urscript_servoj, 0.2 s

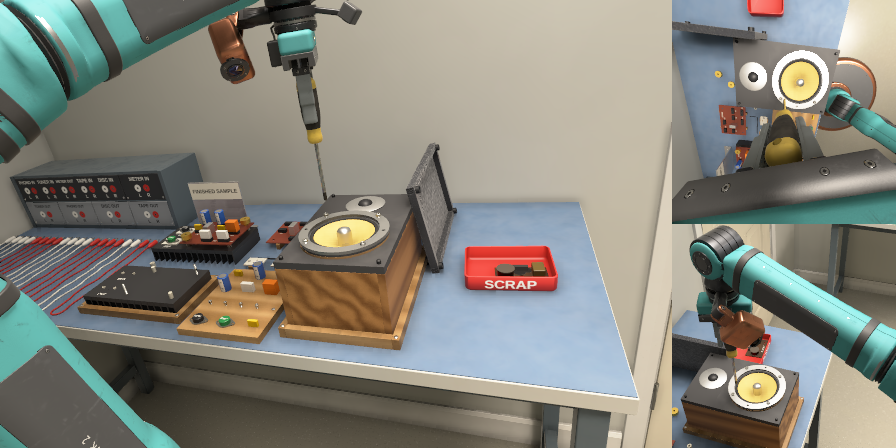R joints 17 -18 95 0 102 -126, 434 -116 341, 0 0 -100, -94 -33 0, 33. Camera -232 -413 476, 84 36 -42, 33 -93 -15
servoj([0.3018, -0.3065, 1.6550, 0.0027, 1.7876, -2.2072])
rq_move(179)

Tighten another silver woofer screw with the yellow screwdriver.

servoj([0.2796, -0.3030, 1.6638, 0.0089, 1.7701, -2.4017])
rq_move(202)
